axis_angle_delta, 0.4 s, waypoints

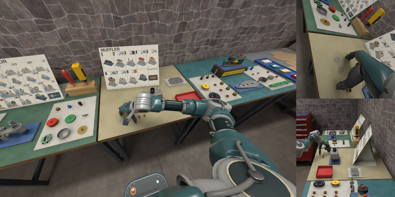R 458 6 21, 1 1 -100, 74 67 1, 92, tips 15 -5 124, 23 100 126, 6 103 125, -10 41 66, -22 39 59. Base. Head -16 49. Camera 129 -25 547, 63 -18 -75, -28 -96 0

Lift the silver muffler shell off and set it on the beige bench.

position: 5.9 -10.6 10.7; rotation: -0.02 0.02 -1.00 25.1; gripper: 8.4; thumb: 0.0 0.3 0.0; index: 0.0 -0.4 0.0; middle: 0.0 -0.6 0.0; ring: 0.0 0.0 0.0; little: 0.1 0.0 -0.1
head: 0.1 0.0
